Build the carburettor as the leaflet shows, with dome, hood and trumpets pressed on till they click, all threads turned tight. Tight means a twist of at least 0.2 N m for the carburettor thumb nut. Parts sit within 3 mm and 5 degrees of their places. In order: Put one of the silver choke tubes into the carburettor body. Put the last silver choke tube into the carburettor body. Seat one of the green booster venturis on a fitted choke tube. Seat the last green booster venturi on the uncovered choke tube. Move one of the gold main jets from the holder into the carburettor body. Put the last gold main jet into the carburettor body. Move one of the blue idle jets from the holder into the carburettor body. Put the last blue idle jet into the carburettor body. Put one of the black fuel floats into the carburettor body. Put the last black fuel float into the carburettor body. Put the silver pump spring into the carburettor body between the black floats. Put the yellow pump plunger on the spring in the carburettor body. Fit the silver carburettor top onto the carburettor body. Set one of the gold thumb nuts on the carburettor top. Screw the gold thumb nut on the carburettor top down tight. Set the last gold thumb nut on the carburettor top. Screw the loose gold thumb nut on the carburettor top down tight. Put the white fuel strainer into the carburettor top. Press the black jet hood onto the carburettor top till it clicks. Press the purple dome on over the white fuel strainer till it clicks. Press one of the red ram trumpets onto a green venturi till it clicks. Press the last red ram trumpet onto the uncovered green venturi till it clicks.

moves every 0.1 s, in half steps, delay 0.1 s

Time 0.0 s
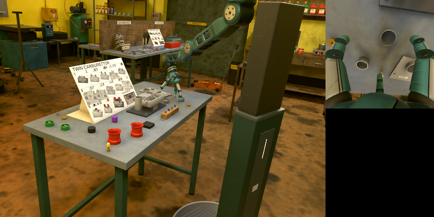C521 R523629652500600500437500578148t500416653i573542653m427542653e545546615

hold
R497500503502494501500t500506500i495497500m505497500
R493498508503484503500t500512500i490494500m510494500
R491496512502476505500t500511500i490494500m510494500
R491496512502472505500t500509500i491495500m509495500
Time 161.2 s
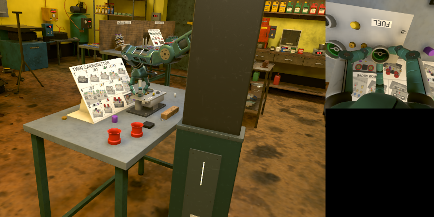C521 R473612600501600500422501438044t500470652i527516652m475515652e511546551

R502494501t500499499i501501499m499500499
R502476501t500498499m499501499
R513462505502498501500t500495500i503502500m496502500
R535462515502494501500m496503500
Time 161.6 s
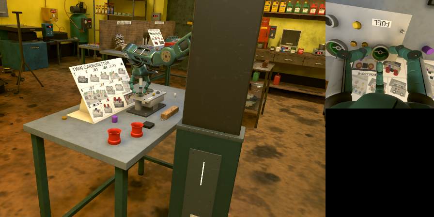C521 R474609601500600500422500437048t500468652i529517652m473516652e513549550

R563474527500490500500
R584488539498486499500
R597498544498484499500
R598500546500484500500m499500501
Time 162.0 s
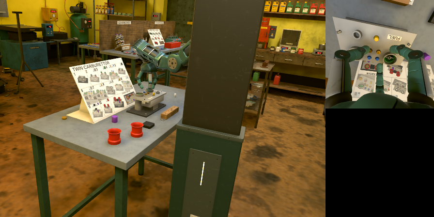C521 R488604607500600500428500431055t500464652i531518652m469518652e521556551

R598500546502484501500
R599502545501484498500
R599508545501484498500
R597518544500484500500
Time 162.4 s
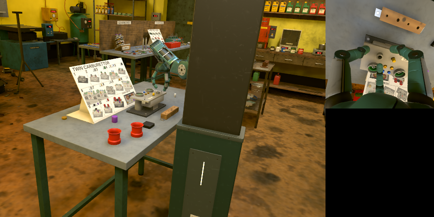C521 R511605618500600500437500422056t500464652i532518652m468518653e537564552

R593530543500484500500
R589542541501486498500
R586552540503486499500
R582558537502486501500
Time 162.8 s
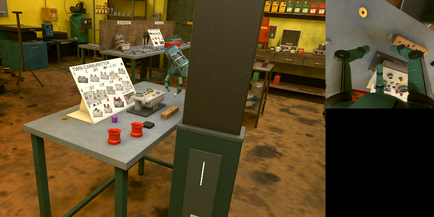C521 R528612625500600500445500416056t500464652i532518652m468518653e545567553

R578560537502488501500
R577560534500488500500
R567554531500488500500
R551540525502492501500
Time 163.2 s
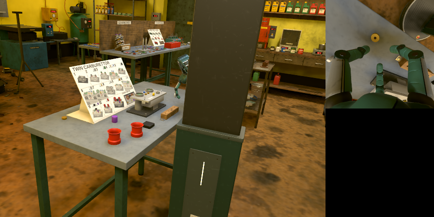C521 R544624633500600499453499412056t500464652i532518652m468518653e554569554

R532526516503496499500
R515512505
R504502501
hold
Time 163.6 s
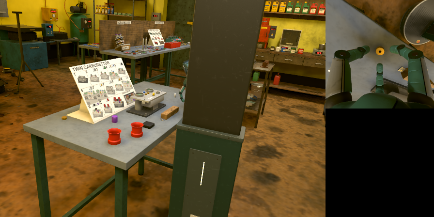C521 R550629635500600500456500410056t500464652i532518652m468518653e557568555

hold
R500512500t500504500i496498500m504497500
R498524499t500505500m505497500
R498530499t500505500i496498500m505497500
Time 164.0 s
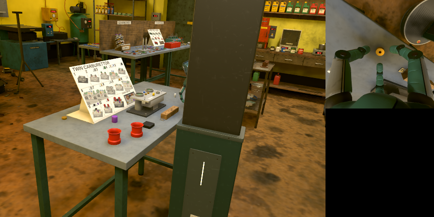C521 R550631635500600500456500410052t500466652i530517652m470517653e557568555

R498526499500498500500t500505500i496498500m505497500
R500516500t500505500i496498500m505497500
Rt500505500i496498500m505497500
Rt500505500i496498500m505497500
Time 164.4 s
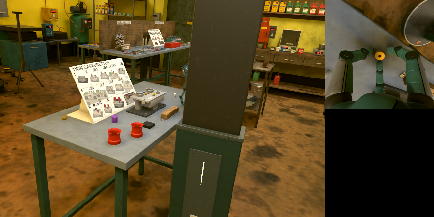C521 R550635635500600500457500410039t500473652i525515652m476514653e557568556

Rt500505500i496498500m505497500
Rt500505500i496498500m505497500
Rt500505500i496498500m505497499
Rt500505500i496498500m505497499
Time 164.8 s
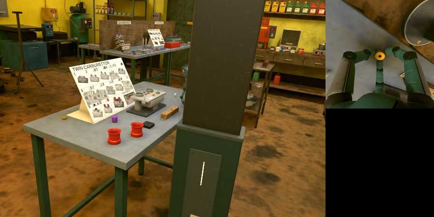C521 R550635635500600500457500410027t500479652i521512652m482510653e557568556

Rt500505500i496498500m505497500
Rt500499500i496498500m501500500
R500502500t500502499i497499499m503498498
Rt500507497i493496496m508495495
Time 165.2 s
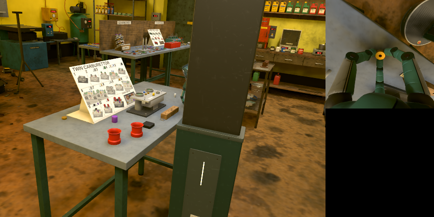C521 R550635635500600500457500410022t500481653i518510653m484509653e557568556

Rt500510496i491495495m511494494
Rm510494495
hold
R498488499
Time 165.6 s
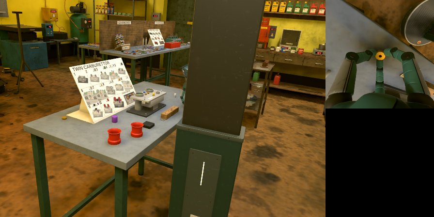C521 R550635635500600500457500410020t500483652i517510652m485509652e557568556

R491470497500496500500
R474448495500486500500
R452432487500474500500
R435422480500466500500
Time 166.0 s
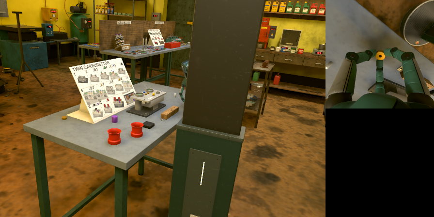C521 R546628635500600500463500407020t500482652i517510652m485509652e556569555

R427420478500462500500
R428420480500460500500t500509496i490494495m511493494
R430424481497460501500t500510495i488493494m513492493
R440434482497466501500t500511495m513492493
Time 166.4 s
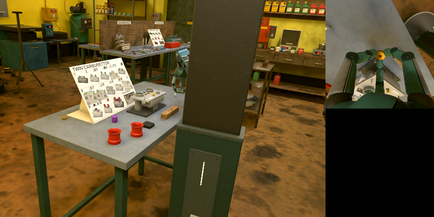C521 R530609630500600501493501400020t500483652i517510652m485509652e551569552

R454450487500476500500m513492493
R471470492500486500500m513492493
R487486495t500507497i492495496m509494496
R498496499499498502500
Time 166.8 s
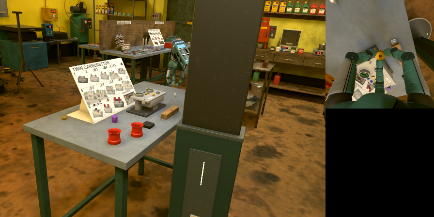C521 R523602628500600501505501400020t500483652i517510652m485509652e548568553

hold
Rm509494495
B496500505
B485500518
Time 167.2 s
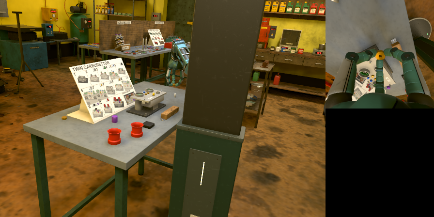C521 R522602628500600500506500400020t500483652i517510652m485509652e548568553

B470499537
R495496492 B457498553
B450497561
R494494487 B449497560
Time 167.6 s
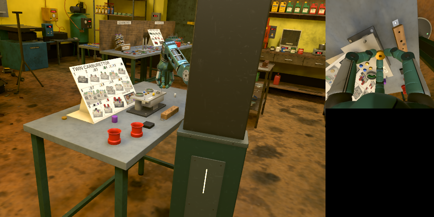C521 R503602611499600500517500401020t500483652i517510652m485509652e539568542

B455498552
B467499538
R509502512 B483500520
hold
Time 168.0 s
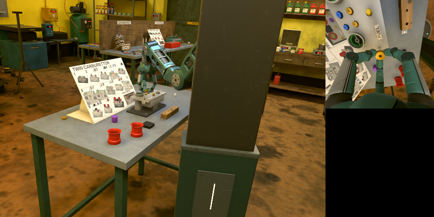C521 R482601582500600501531501405020t500483652i517510652m485509652e526568518

R503506514498500499500
R501504509
hold
hold
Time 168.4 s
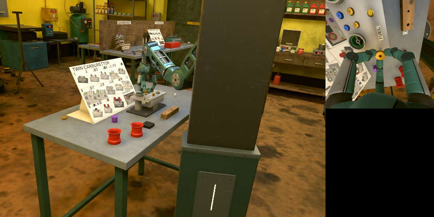C521 R482602585500600500531500405020t500483652i517510652m485509652e526568519

hold
hold
hold
R501510504m509493495
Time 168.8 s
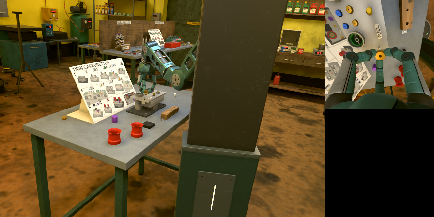C521 R482602584500600500531500405020t500483652i517510652m485509652e526568519

R501516503m509493495
R503520499500498500500m509493495
R501518498m509493495
R500512500m509493495
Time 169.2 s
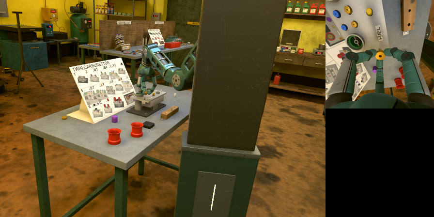C521 R483606584500600500532500405020t500483652i517510652m485509652e527568518

Rm509493495
Rm509493495
Rm509493495
Rm509493495
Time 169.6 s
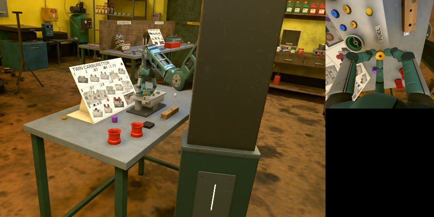C521 R482606585500600500532500405020t500483652i517510652m485509652e527568518

R499500497m509493495
R497502497m509493495
R497506497m509493495
R497510497m509493495
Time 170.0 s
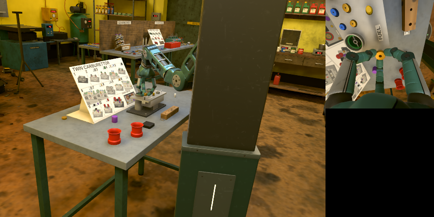C521 R482606584500600500532500405020t500483652i517510652m485509652e527568518

R499514497m509493495
R500516500m509493495
R500516500m509493495
R500516500m509493495
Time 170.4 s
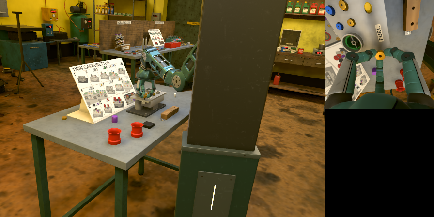C521 R482609584500600500532500405020t500483652i517510652m485509652e527569517

Rm509493495
Rm509493495
R501500498m508493495
Rm508493495
R501500498500508500500m508493495
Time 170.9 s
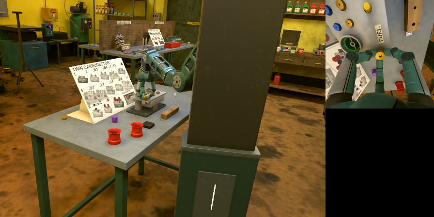C521 R482611584500600500532500405020t500482652i517510652m485509652e527569517

R501500498500544500500m508493496
R501500498500582500500t500509496m509493495
R499500497500602500500t500510495i490494495m510492494
R499500497500606500500t500511495i489493495m512491494
